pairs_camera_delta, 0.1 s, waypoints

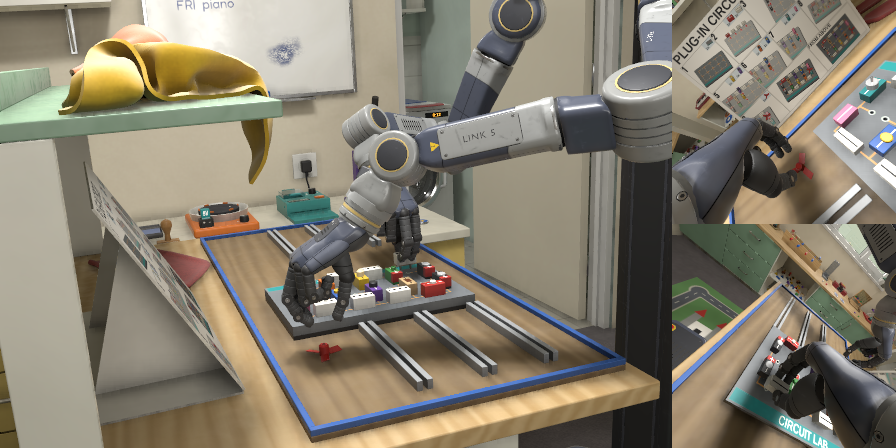R 117 48 1225, 7 97 25, 31 22 -93, 13, tips 15 33 124, 24 61 125, 6 60 125, -10 42 56, -22 41 51. L -18 123 969, 7 97 24, 99 -9 10, 26, tips 15 -27 124, 24 -68 125, 6 -67 125, -10 -40 66, -22 -39 59. Base. Camera 424, -6 -97 -24

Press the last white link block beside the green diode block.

R: position x=+0 y=+0 z=-1 grip=-12 thumb thumb_x=+2 thumb_y=+19 thumb_z=-7 index index_x=-1 index_y=-9 index_z=-3 middle middle_x=+0 middle_y=-9 middle_z=-5 ring ring_x=+0 ring_y=-1 ring_z=+1 little little_x=+1 little_y=-1 little_z=+1 | L: position x=+0 y=+0 z=+0 rotation rx=+0.1 ry=+0.7 rz=+0.3 grip=+1 thumb thumb_x=+0 thumb_y=+0 thumb_z=+0 index index_x=+0 index_y=+1 index_z=+0 middle middle_x=+1 middle_y=+0 middle_z=+0 ring ring_x=+0 ring_y=+0 ring_z=+0 little little_x=+0 little_y=+0 little_z=-1 | base forward=+1 left=+1 turn_left=+0.0
